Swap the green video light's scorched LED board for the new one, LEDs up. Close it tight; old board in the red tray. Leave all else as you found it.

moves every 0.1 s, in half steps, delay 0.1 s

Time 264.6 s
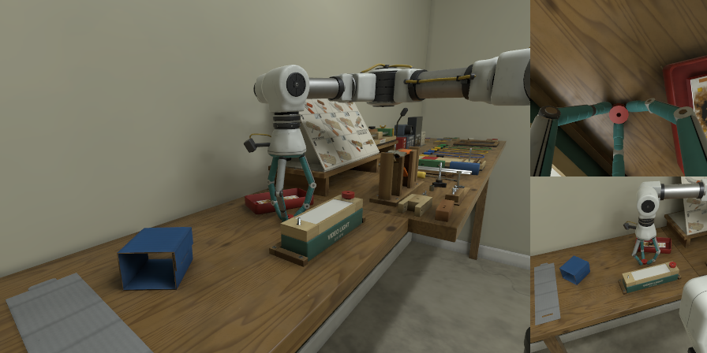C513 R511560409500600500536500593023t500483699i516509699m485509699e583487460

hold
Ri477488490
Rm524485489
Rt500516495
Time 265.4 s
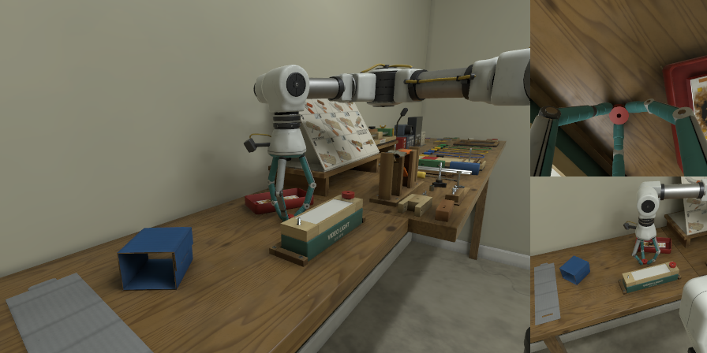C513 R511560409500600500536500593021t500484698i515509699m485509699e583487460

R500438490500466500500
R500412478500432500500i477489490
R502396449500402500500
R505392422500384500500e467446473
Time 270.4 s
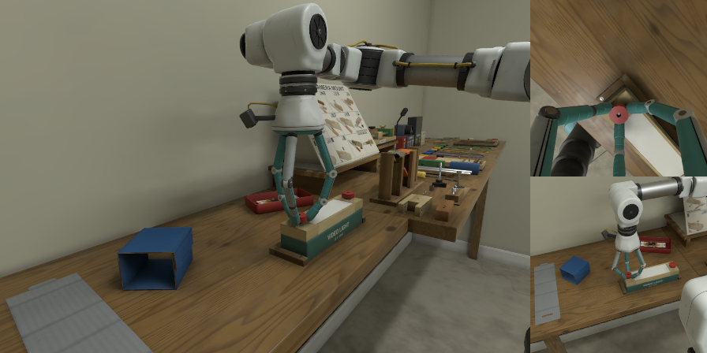C513 R513545370500600500548500588021t500484698i514510699m486509699e563476443

R500496498500648500500t499510498e504478499
R500496498500648500500t499510497i484492494m519488492
R500498498500648500500t499510497
R500498498500648500500t499513496i481491493m521488491
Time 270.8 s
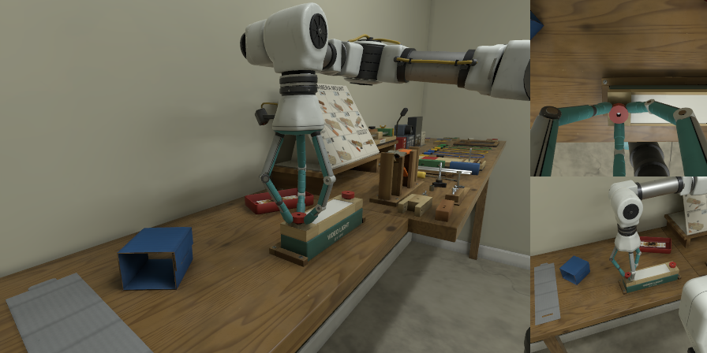C513 R513545370500600500598500521021t500483699i515510699m486509699e564472443

R500498498500648500500t499511496i484493494m518489492
R501498496500648500500e505474497
R501498496500648500500t499513496i481491493m520487491
R501496496500648500500t499511497i484493494m518488492
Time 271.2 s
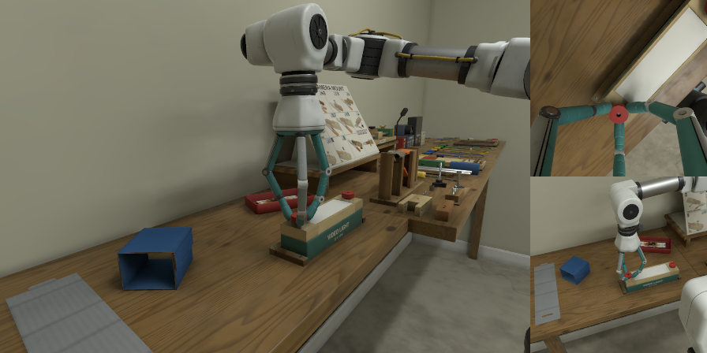C513 R513545370500600500579500439021t500483699i515510699m486509699e564468442

R501498496500650500500t499508498i488494496m514491495
R500496498500648500500t500503499i496498499m505497499
R500498498500640500500t500500499i500501500m500501500
R500498498498600500500t500499500i501501500m499501500
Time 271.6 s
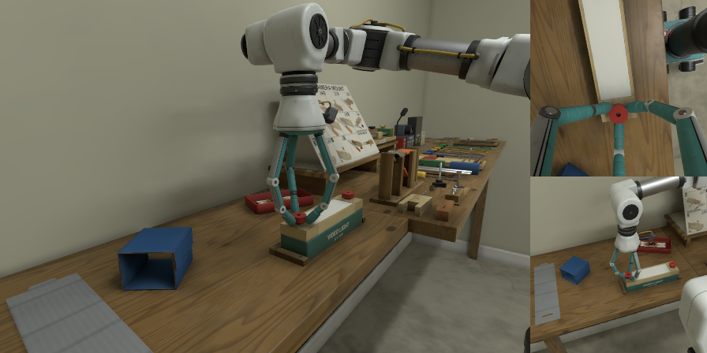C513 R513545370500600500506500400022t500482699i515509699m485509699e565463441

R500498498500548500500t500498500i501502500
R500498498500472500500t500498500i502501500m498500499
R501498496500410500500t500497500i503502500m497501499e497516506
R499498496500370500500
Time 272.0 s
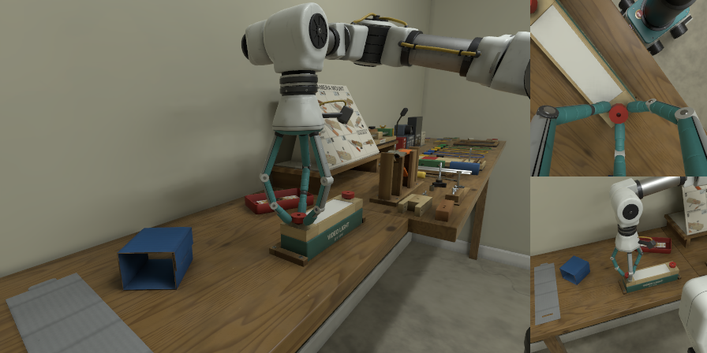C513 R513545370500600500465500406026t500480699i517511699m484511699e565461441

R498498498500354500500t500498500i502501500m497501500
R500498498500350500500t500498500i502500500m498501501
R500498498500350500500m498500501
R500500498502350500500
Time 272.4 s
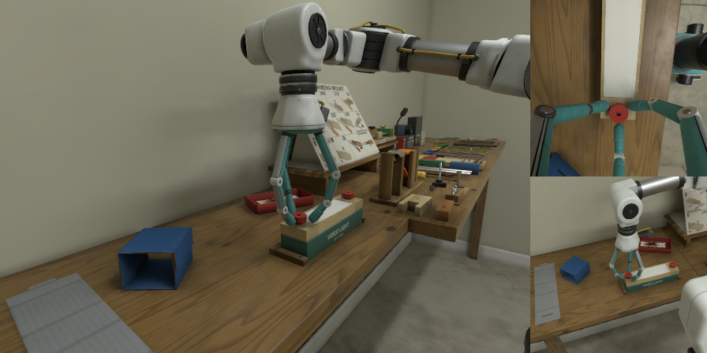C513 R512545370500600499546500411033t500477699i520512699m481512699e565466442

R501500496502350500500
R501498496502350500500
R501498496500350500500
R500498498500348500500
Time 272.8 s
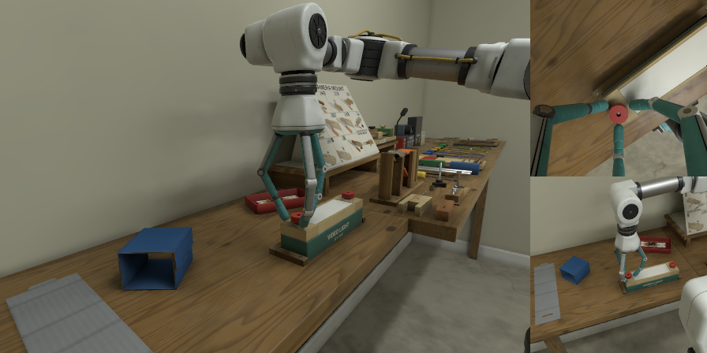C513 R513545370500600500597500478035t500476699i521512699m479512699e564470443

R500498498500348500500e499520504
R500498498500350500500
R501498496500350500500
R499500496500350500500
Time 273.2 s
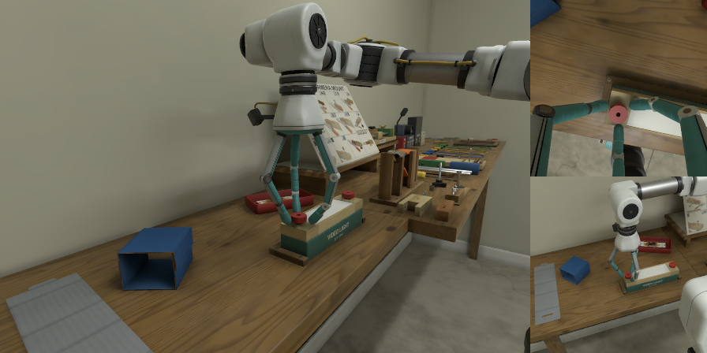C513 R513545370500600500586500552035t500476699i521512699m479512699e563474443

R498500498500348500500
R500500498500350500500
R501498496500350500500
R501498496500350500500
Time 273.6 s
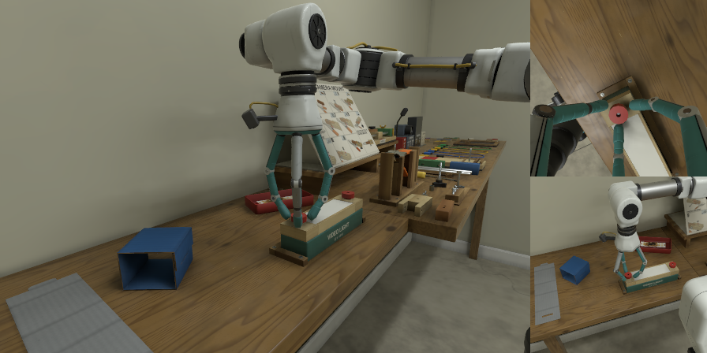C513 R512545370500600500504500600035t500476699i521512699m479512699e563477443

R501498496500348500500
R500498498500348500500e502508502
R500498498500350500500
R500498498500350500500
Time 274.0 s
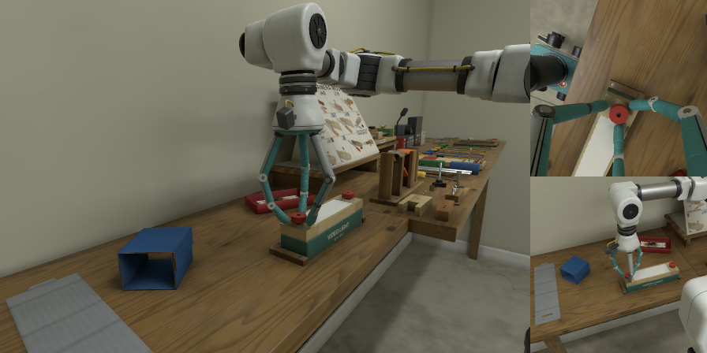C513 R513545370500600500426500567035t500476699i521512699m479512699e562480443

R501498496500350500500t500501500i498499500m502499500
R500500498500348500500t500504500i497498500m504498500
R501498496500356500500i497498500m504498500
R499498496500398500500t500504500i497498500m504498500
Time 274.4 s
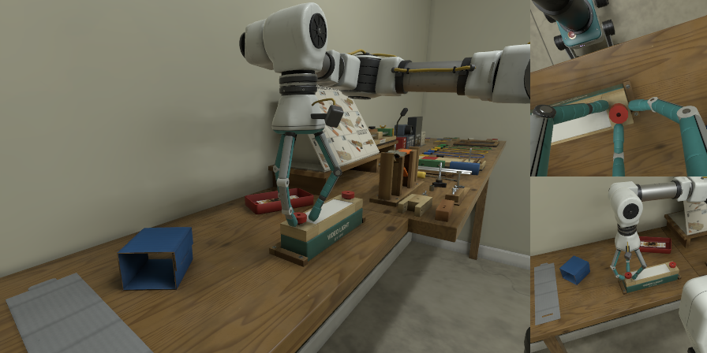C513 R513545370500600500401500487031t500478699i519511699m481511699e562481443

R499498496500446500500t500504500i497498500m504498500
Ri497498500m499500500
Rt500500501i499500500m502499499
Rt500507498i491495497m511494496
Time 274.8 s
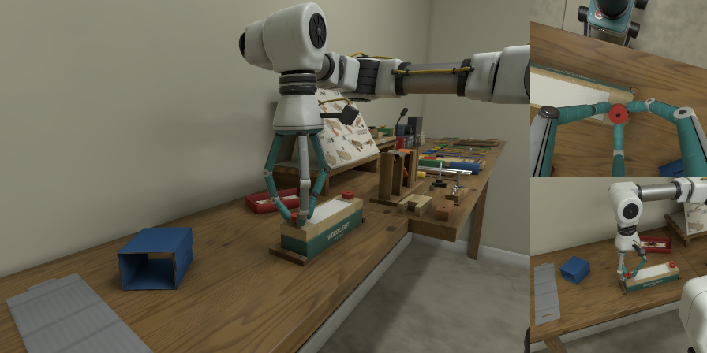C513 R513545370500600500416500445025t500481699i516510699m484509700e562483443

Rt500513495i484490493m518490493
R500498498502526500500t500509496i490493496m512493496
R500498498502572500500t500510497i488492496m513492496
R500498498500614500500t500512496i486490494m515490494
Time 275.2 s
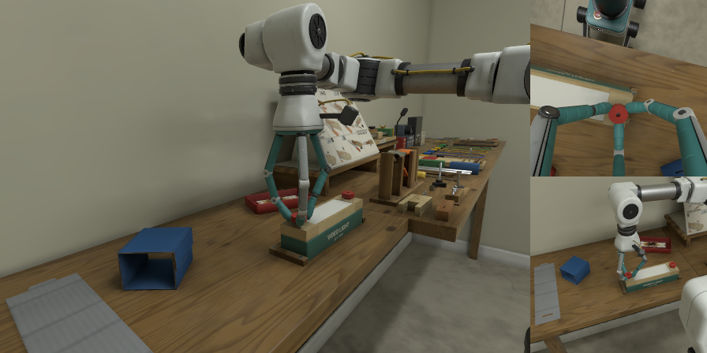C513 R513545370500600500415500447022t500483698i514509698m485509699e562483443

R500498498500638500500i485491494
R500498498500648500500
R500498498500650500500m513489495
R501498496500650500500e504486503
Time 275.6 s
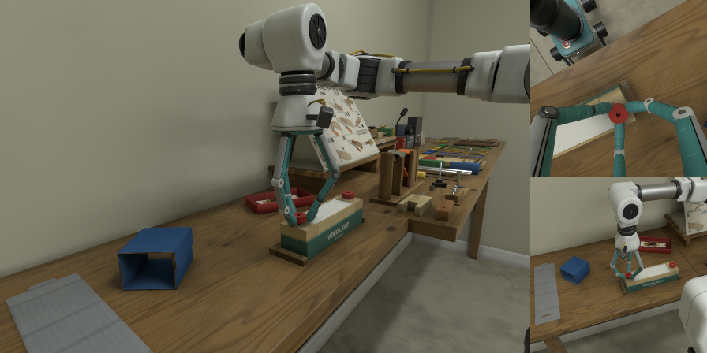C513 R512545370500600500404500527021t500483698i515508698m486509699e562481443

R501498496500650500500m513488495
R501498496500652500500
R501498496500652500500
R501498496500652500500
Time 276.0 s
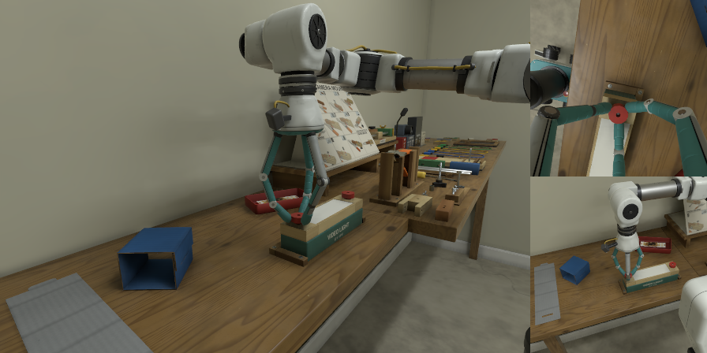C513 R512545370500600500459500591021t500483698i515509698m485509699e562479443

R501498496500650500500
R501498496500650500500t500513496i484490494m515487494
R501498496500650500500t500515495i482489493m517486492
R501498496500650500500t500516494i480487491m519484491e506478501
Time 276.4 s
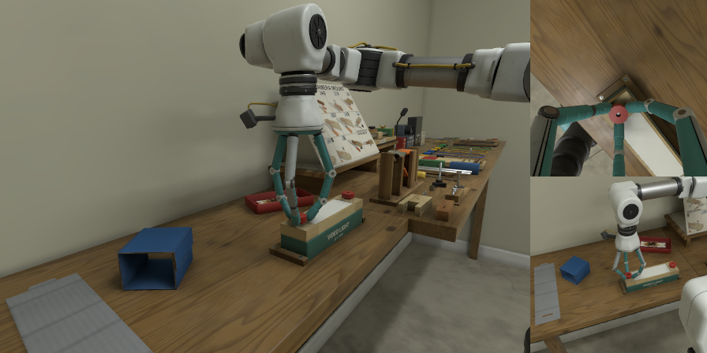C513 R513545370500600500543500590021t500483698i515509698m486509699e563477443

R501498496500650500500t500517494i478487491m520483491
R501498496500652500500
R499498496500652500500t500511497i486491495m512487495
R498498498500652500500t500514496i483489494m514486494
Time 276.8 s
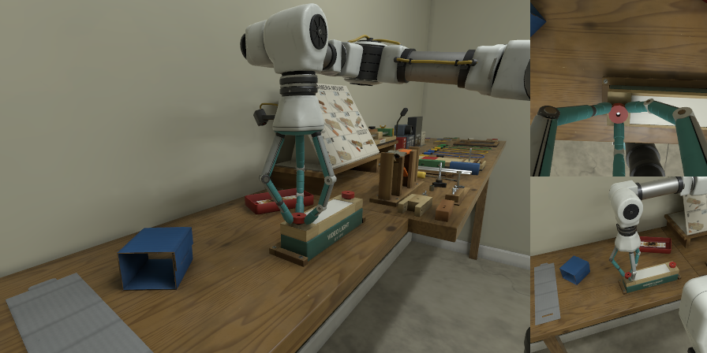C513 R513545370500600500597500525021t500483698i515508698m486509699e563473443

R498498498500650500500t500516495i481488492m517485492
R498498498500650500500t500518494i479486491m520483491
R498498498500650500500
R498498498500652500500
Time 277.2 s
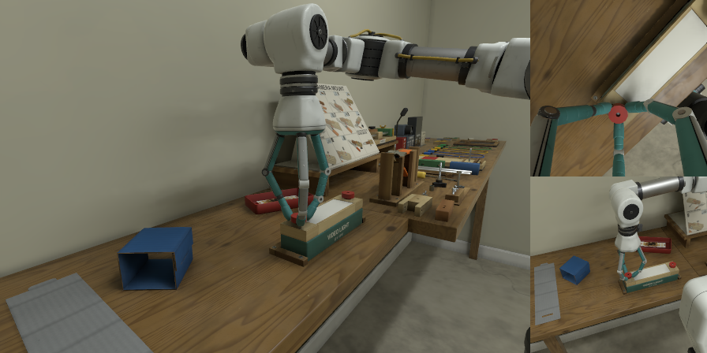C513 R513545370500600500581500442021t500483698i515508698m486508699e564470443

R498498498502652500500m519483491e503468493
R500498498500650500500t500509497i489493496m510491496
R500498498500650500500t500501500i500500501m500500501
R500500498500624500500t500499500i501501500m499500500
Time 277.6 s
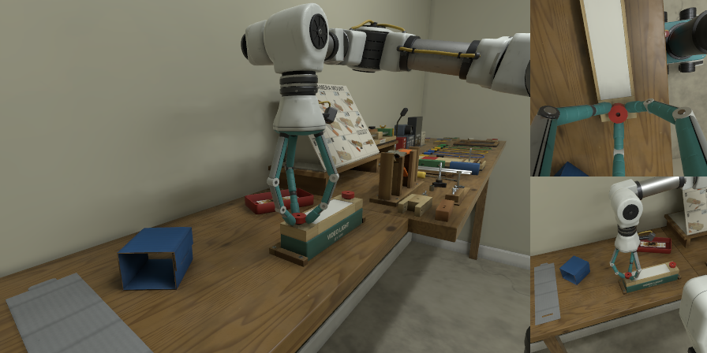C513 R513545370500600500507500400022t500482698i515508699m486509699e565465442

R500500498500578498500t500499500i501501500m499501500
R500500498500510498500t500498499i501501499m498500499
R500498498500438500500t500497500i502501500m498500500
R500498498500386500500t500497500i502502500m497500500
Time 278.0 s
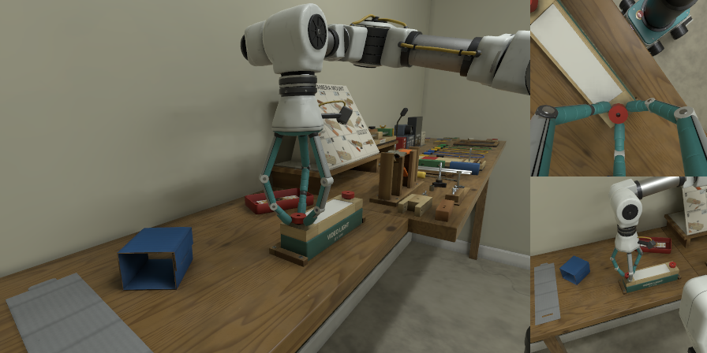C513 R513545370500600500470500405026t500480698i517509699m484511699e565462441

R500498498500360500500i502502500m497502500
R501498496500352500500i502501500
R500498498500350500500t500499501m498501500
R501498496500350500500i502501501
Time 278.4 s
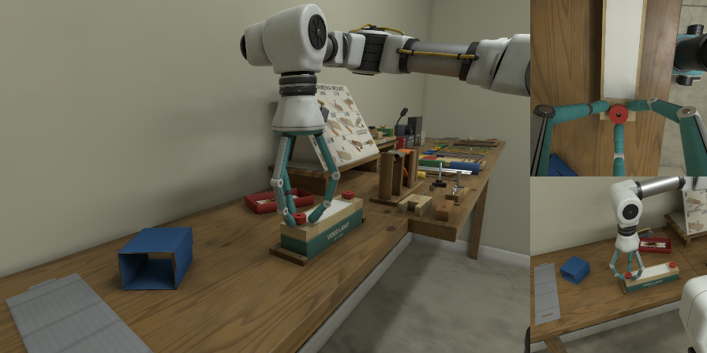C513 R513545370500600500536500407032t500477698i519511699m481512699e564466442

R500500498502350500500t500499501
R499500496502350500500t500499500m499500500
R501500496500350500500
R501498496500350500500
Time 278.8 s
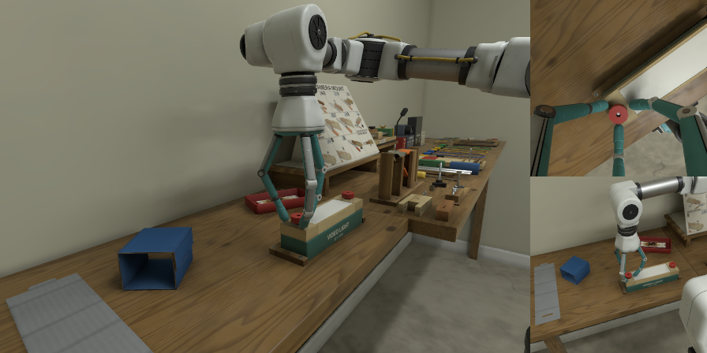C513 R513545370500600500598500478035t500476699i521512700m479512699e564471443

R500498498500350500500
R500498498500348500500
R501498496500348500500
R501498496500348500500
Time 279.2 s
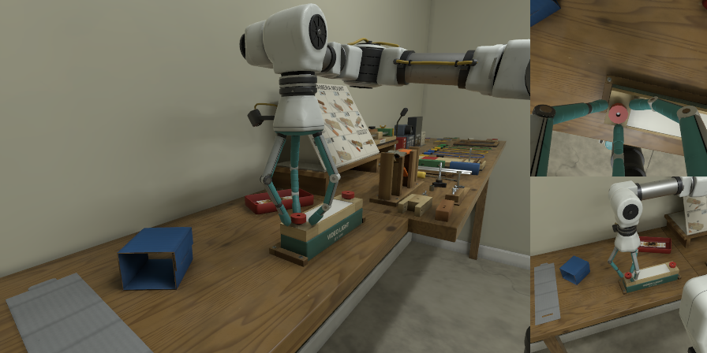C513 R513545370500600500586500552036t500476699i521512700m479512699e563475443

R500498498500350500500
R500498498500350500500
R498498498500350500500
R500500498500350500500
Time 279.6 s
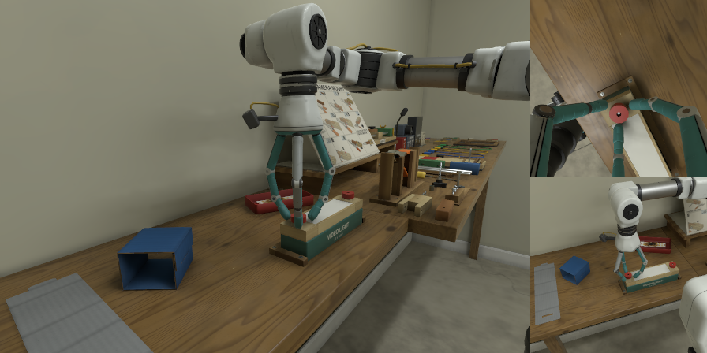C513 R513545370500600500504500600036t500476699i521512700m479512699e563478443

R501498496500350500500
R501498496500350500500
R501498496500348500500
R500500498500348500500
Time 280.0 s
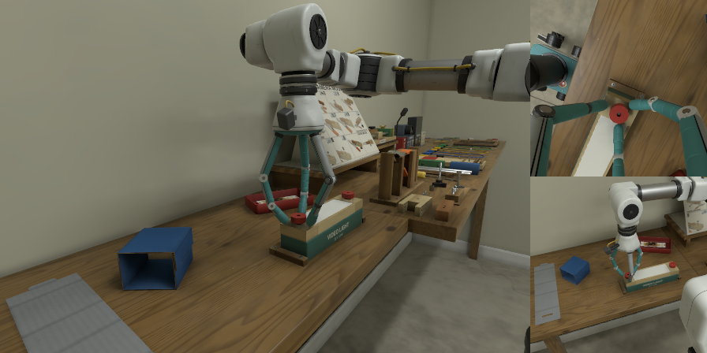C513 R513545370500600500434500575036t500476699i521512700m479512699e562480443

R500500498500348500500
R498498498500350500500t500505500i495497500m504498500
R499498496500350500500
R499498496500376500500t500505500i495497500m504498500
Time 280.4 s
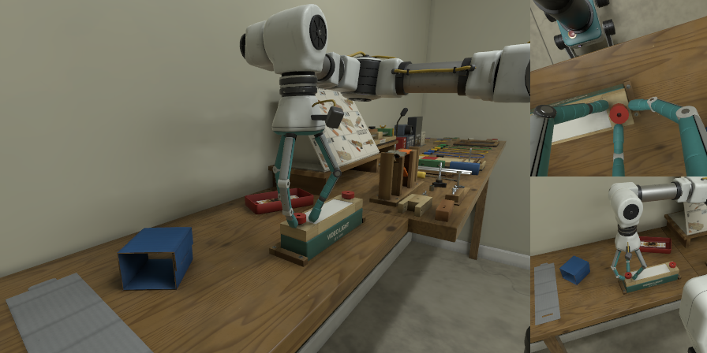C513 R513545370500600500401500486030t500479699i519511700m481511699e562482443

R501498496500422500500t500505500i496498500m504498500
Rm504498500
Rt500504499i494496498m505497499
Rt500511496i485490494m514492495
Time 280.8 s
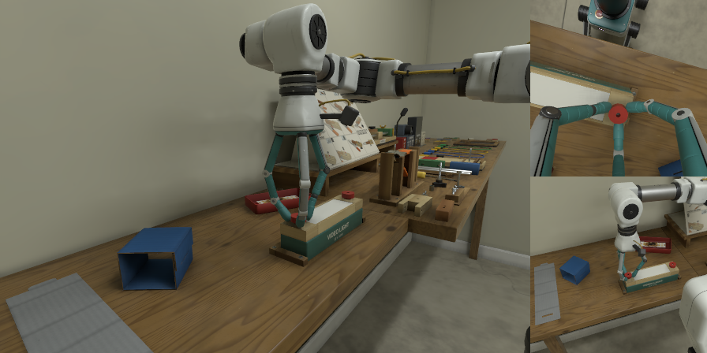C513 R513545370500600500417500444024t500482700i515510700m484509700e562483443

R500500498t500518493i477484489m523487490
Rt500518493i477484489m523487490
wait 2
R500498500
Ri478483490
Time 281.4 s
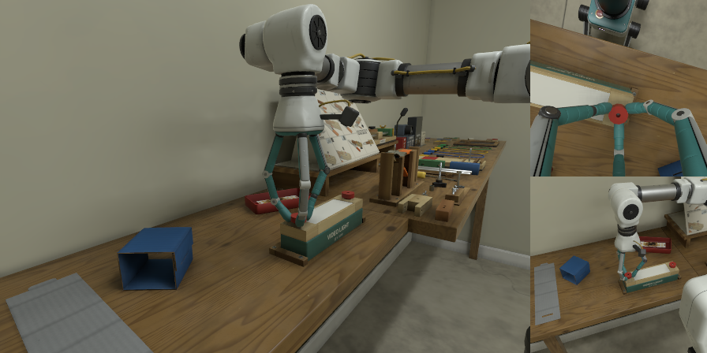C513 R513546370500600500417500444021t500483699i513509699m485509699e562484443

hold
hold
R500498500502548500500e503490505
R500498500502596500500
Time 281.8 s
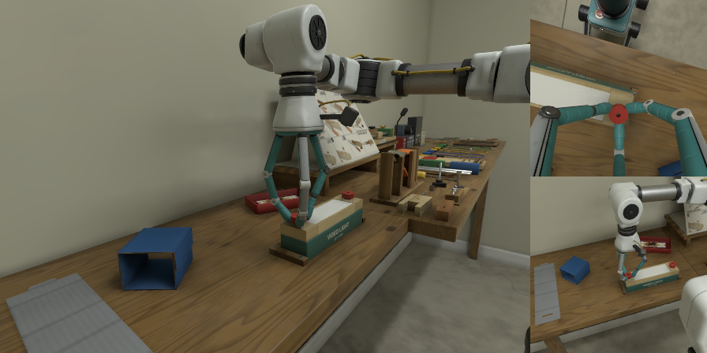C513 R513546370500600499416500445021t500483698i514509699m486509699e562484443

R500498500502634500500
R500498498500648500500i477485489m519484491
R500498498500652500500
R500498498500652500500
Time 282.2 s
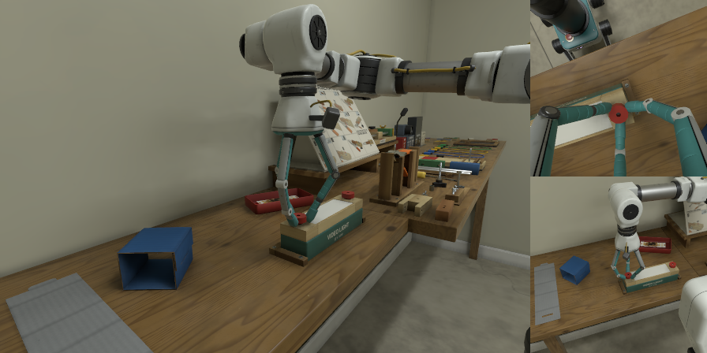C513 R512546370500600500401500515021t500483699i515508699m487510699e562481443

R500498498500650500500
R500498498500650500500
R500498498500652500500i476486490m518484491
R500498498500652500500e504480501
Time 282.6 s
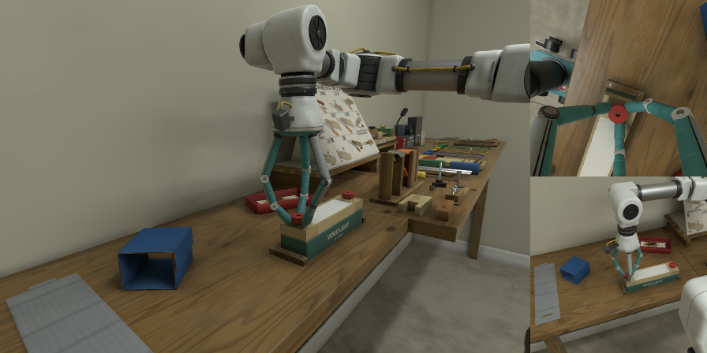C513 R512546371500600500448500586021t500483699i515507699m487509699e563480443

R500498498500652500500
R500498498500650500500
R501498496500650500500
R501496496500650500500
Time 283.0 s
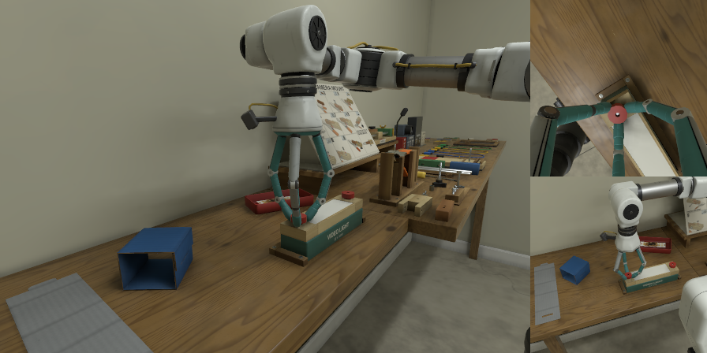C513 R512546371500600500533500594020t500482699i514508699m486508699e563477444

R501498496500652500500t500515495i482488492m516487493
R501498496500652500500t500512497i486490494m512489495
R498498498500652500500t500513496
R498496498500650500500i485489494
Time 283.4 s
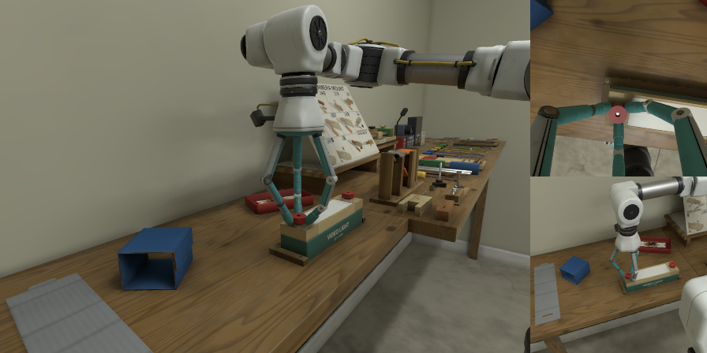C513 R513546371500600500594500535021t500482699i514508699m485508699e564474443

R498498498500650500500i484489493m514488493
R498498498500650500500t500516495i482487492m517486492e505472497
R498498498500652500500t500517494i480486491m519485491
R498496498502652500500t500518494i479485490m520484491
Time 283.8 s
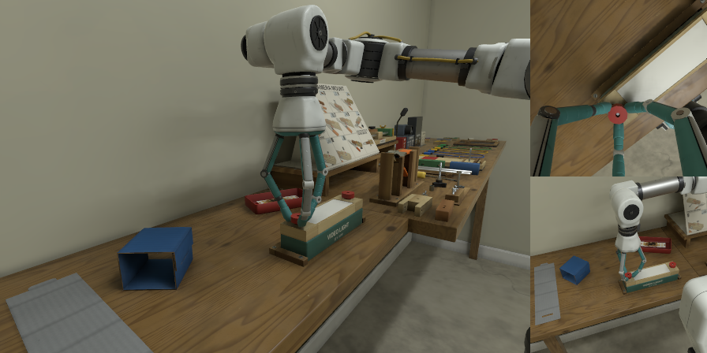C513 R513546370500600500587500451021t500483699i514508699m485509699e564471443

R498498500500652500500m520484490
R498496500500650500500t500514496i484488493m515488493
R498496500500652500500t500504499i494496498m505496498
R498496500500644500500t500499500i501500500m499500500
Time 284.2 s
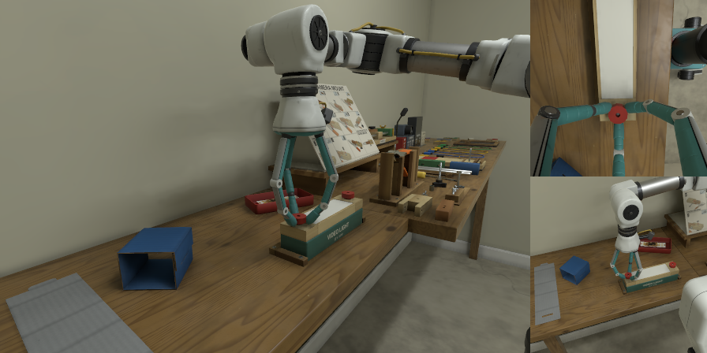C513 R513546370500600500528500404021t500483699i514508699m485509699e565466442

R498498500500602500500t500498500i501500500m499500500
R500498500500548500500t500498500i501500500m498500500
R500498500500472500500t500498500i500501500m497500500
R500498498500410500500t500497500i502502500m496501500
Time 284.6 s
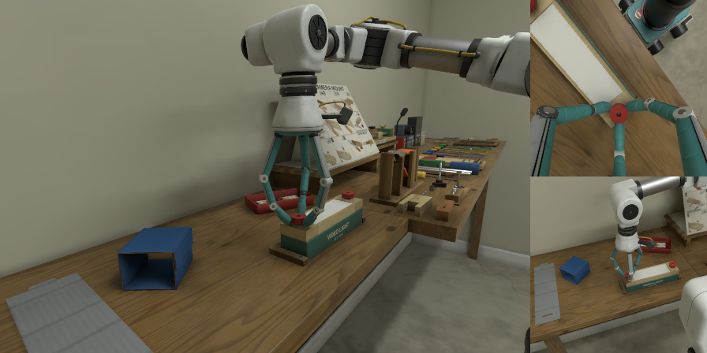C513 R512545371500600500466500406027t500480699i517509700m483511699e565463441

R500498498500370500500t500498500i502502499m497501500
R501498496502354500500
R500500498502350500500i502501500
R501498496502350500500t500499500i502501500
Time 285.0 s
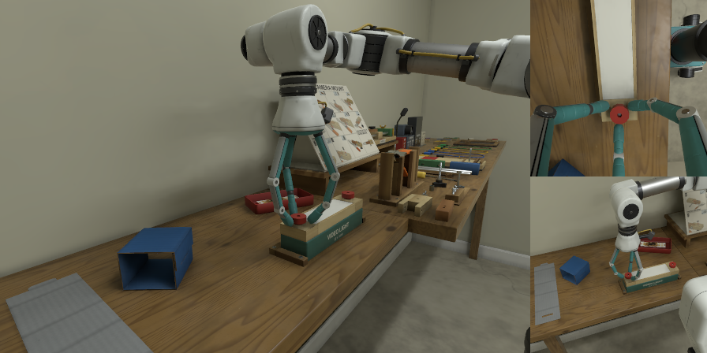C513 R512545371500600500536500407032t500478699i519511699m480512699e565467442

R501500496500350500500t500498500m499500500
R501498496500350500500
R501500496500350500500
R500498498502350500500
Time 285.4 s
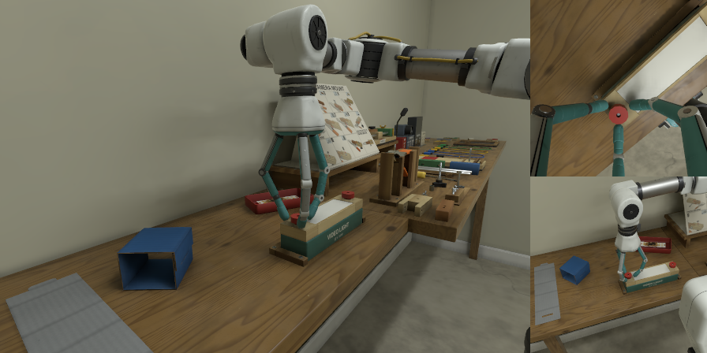C513 R513546371500600500595500467035t500476699i521512699m479512699e564471443

R498498498502348500500m500501500e498514502
R500498498502348500500
R501498496500348500500
R501498496500350500500
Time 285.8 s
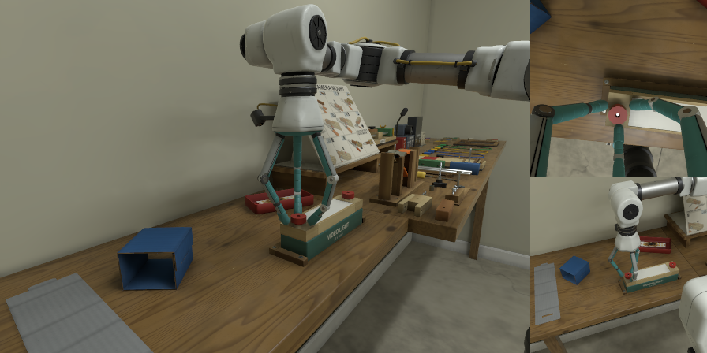C513 R512545371500600500585500552035t500476699i521512699m479512699e563474443

R500498498500350500500
R500500498500350500500
R500498498500350500500
R501498496500350500500
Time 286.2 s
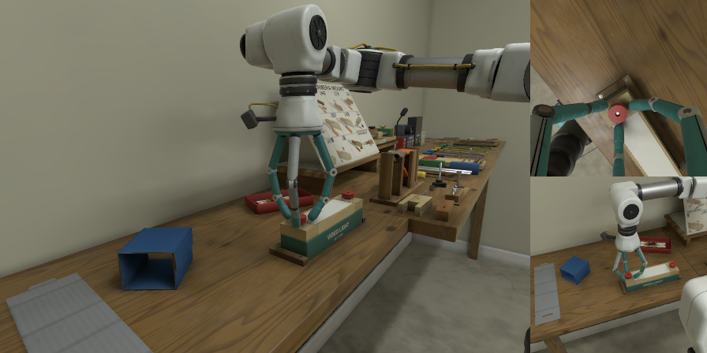C513 R513545371500600500515500599035t500476699i521512699m479512699e563477443

R501498496502350500500
R501500496502348500500
R498498498500348500500
R498498498500350500500
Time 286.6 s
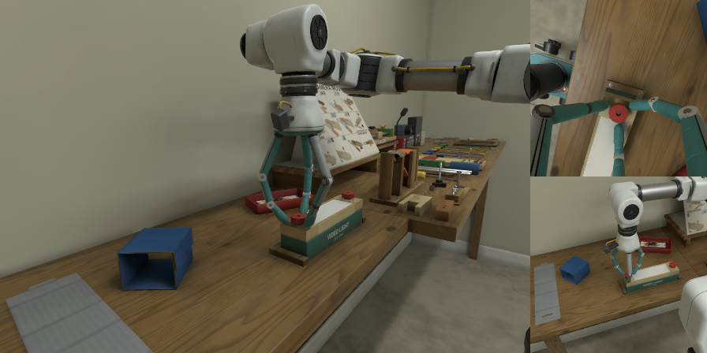C513 R513545371500600500434500575035t500476699i521512699m479512699e562480443

R500498498500350500500
R500500498502350500500t500501500i499499500m502498500
R501498496502348500500t500507500i497498500m504497500
R501498496502356500500t500508500
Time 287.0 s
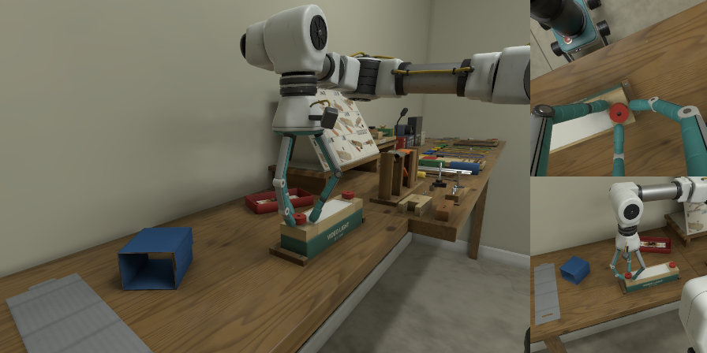C513 R512545371500600500400500497034t500477699i520512699m480512699e562482444

R501498496500398498500t500503500i497498500m504498500
R500498498500446498500t500498500i497498500m504498500
Ri497498500m500501500
Rt500503500i497498499m504498499
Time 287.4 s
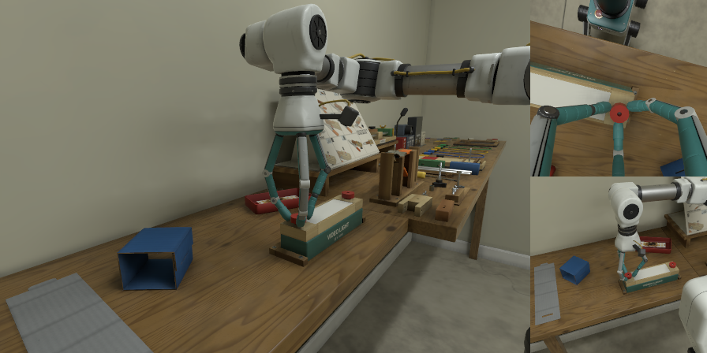C513 R512545371500600500416500445026t500480699i517510699m484509700e562484443

R501500496t500511497i488493495m513493495
Rt500518494i479488491m522488491
Rt500512496i484490494m516491494
R500498498500508500500
